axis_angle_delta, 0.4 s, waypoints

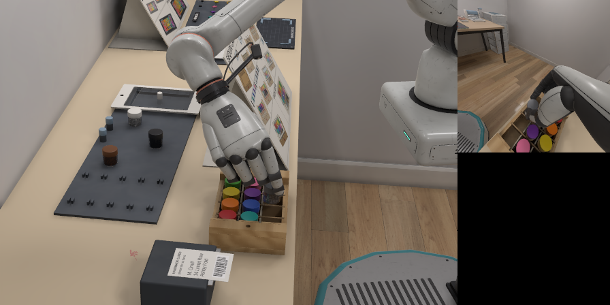R 535 327 103, -43 -2 -90, -13 99 4, 14, tips 22 42 176, 22 90 178, 10 64 89, -15 61 79, -31 60 72. Base. Camera 801 1549 859, -13 -86 -49, -99 13 2

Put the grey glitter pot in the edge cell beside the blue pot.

position: -0.2 0.2 -1.3; gripper: 0.0; thumb: 0.1 0.6 -0.1; index: 0.0 -0.5 -0.1; middle: 0.0 -0.1 0.0; ring: 0.0 0.1 0.0; little: 0.1 -0.1 0.1
base: 0.1 0.0 0.0
